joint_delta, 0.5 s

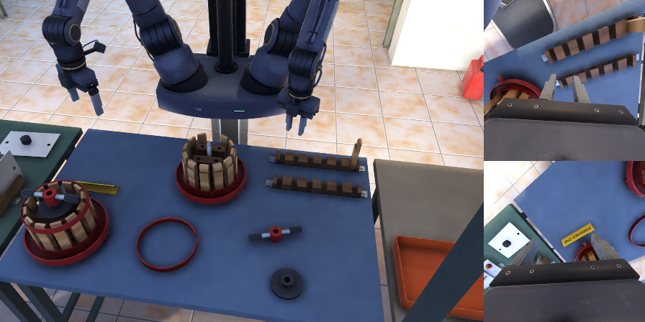R joints -12 4 -35 112 -19 58 21, 343 -372 248, -1 0 -100, 56 83 0, 100. L joints 10 13 9 130 -34 41 -5, 323 236 167, 0 0 -100, 52 86 0, 30. Torso joints 569. Base. Camera 1242 119 931, -71 -3 -70, -5 100 0

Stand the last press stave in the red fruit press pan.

R500500500500499500501500 L662476405426563486342500 B500500500
